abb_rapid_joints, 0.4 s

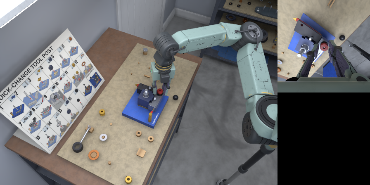R joints 65 105 -71 116 -68 99 107, 627 -27 112, 0 0 -100, -78 -62 0, 30. Torso joints 584. Base. Camera 421 551 906, 28 -53 -80, -87 -48 1
MoveAbsJ [65.2,105.1,-71.4,116.4,-67.8,99.3,107.0], vmax, fine, tool0;
g_MoveTo 30.4;
Set_torso [584.2];
Set_base [0.0,0.0,0.0];

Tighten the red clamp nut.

MoveAbsJ [65.2,104.7,-71.0,116.7,-68.4,99.7,53.5], vmax, fine, tool0;
